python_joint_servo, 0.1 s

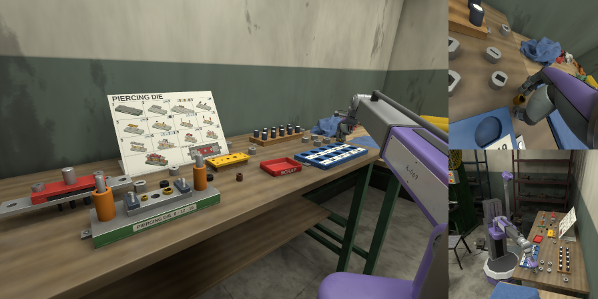R joints 8 98 283 3 -61 -6, 912 -91 22, 0 0 -100, 100 -5 0, 32, tips 15 24 121, 24 71 123, 6 71 122, -9 31 78, -18 32 71. Torso joints 471. Base. Camera -184 339 323, 93 14 -33, 15 -99 0
arm.servo_j([0.133, 1.719, 0.283, 0.058, -1.071, -0.098])
arm.gripper.move(0.032)
arm.move_thumb(0.015, 0.024, 0.121)
arm.move_index(0.024, 0.071, 0.123)
arm.move_middle(0.006, 0.071, 0.122)
arm.move_ring(-0.009, 0.031, 0.078)
arm.move_little(-0.018, 0.032, 0.071)
torso.move(0.471)
base.move(0.000, 0.000, 0.000)

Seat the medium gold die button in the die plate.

arm.gripper.move(0.021)
arm.move_thumb(0.015, 0.032, 0.121)
arm.move_index(0.024, 0.063, 0.123)
arm.move_middle(0.006, 0.067, 0.122)
